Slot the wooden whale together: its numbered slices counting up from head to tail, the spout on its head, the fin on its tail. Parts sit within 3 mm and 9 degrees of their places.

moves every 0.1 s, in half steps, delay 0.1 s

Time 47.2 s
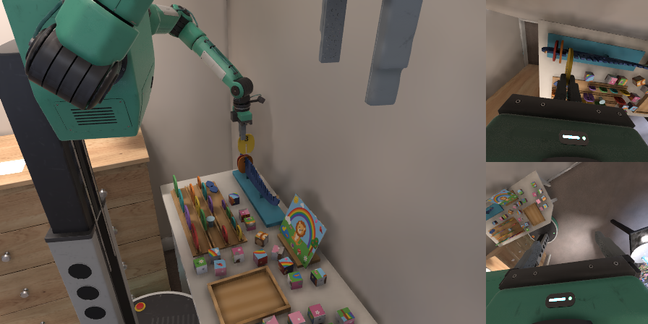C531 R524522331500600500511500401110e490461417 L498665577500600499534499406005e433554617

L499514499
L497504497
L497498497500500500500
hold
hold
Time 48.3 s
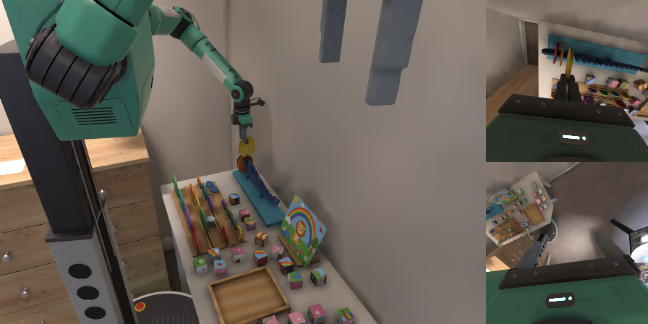C531 R524522331500600500511500401110e490461417 L498668577501600499535499406005e435556616

hold
L497510497
L497524497
L497536497
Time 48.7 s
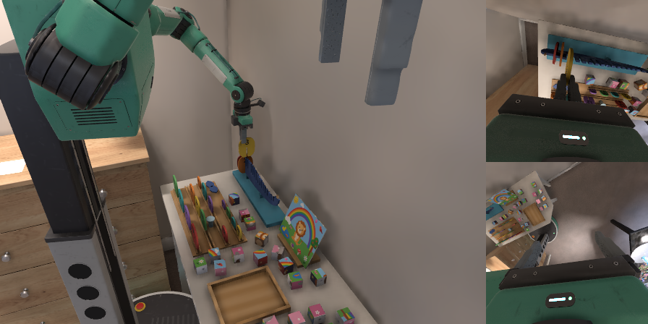C531 R524522331500600500511500401110e490461417 L498670577501600499535499406005e435556616

L496542499
L496546499
L496544499
L496534499e524516490
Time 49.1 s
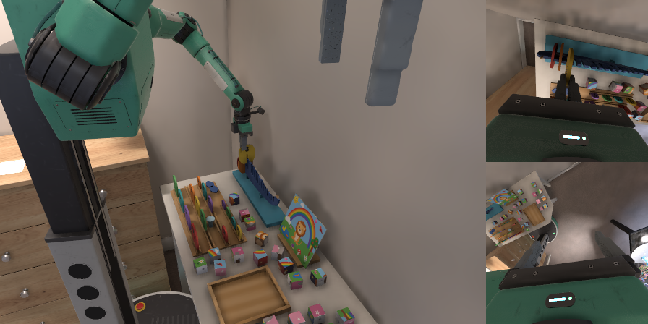C531 R524522330500600500511500401110e490461417 L498678576501600499534499406005e438560615

L496522499e518510493
L497510500
L497504500
L499504499
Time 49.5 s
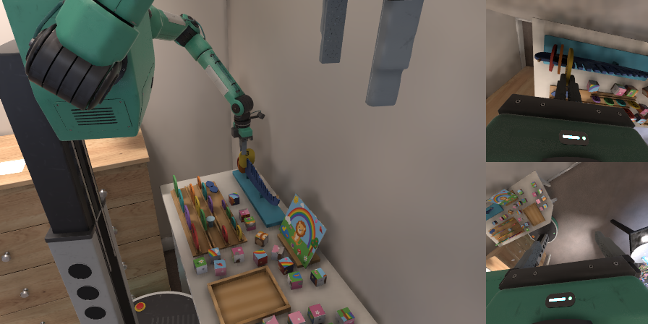C531 R524522331500600500511500401110e490461417 L498682577501600499534499406005e440562614

L497504497
L499504496
hold
hold
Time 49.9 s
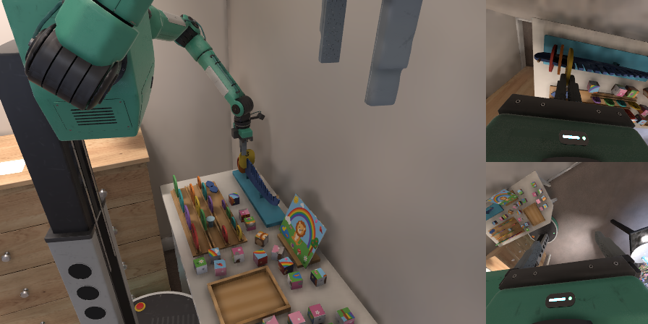C531 R524522331500600500511500401110e490461417 L498683576501600500535499406005e441563613

hold
L497506497
L497516497
L497526497
L499532499
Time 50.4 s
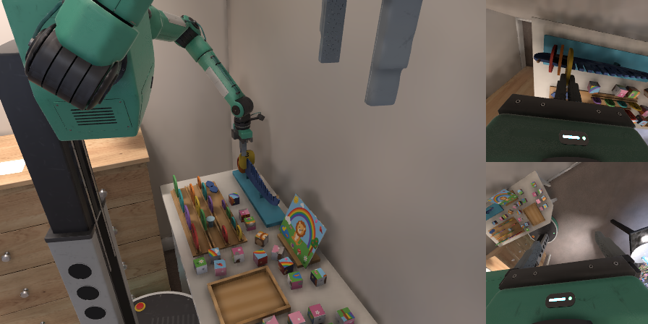C531 R524522331500600500511500401110e490461417 L498685577501600500535499406005e441564613

L497534497
L497532497
L497524497
L497514497
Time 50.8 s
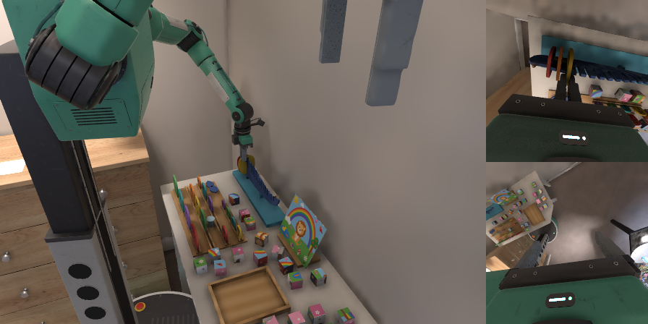C531 R524522331500600500511500401110e490461417 L498691576501600500535499406005e444568611

L497506497
hold
hold
hold
L497500497500500500510
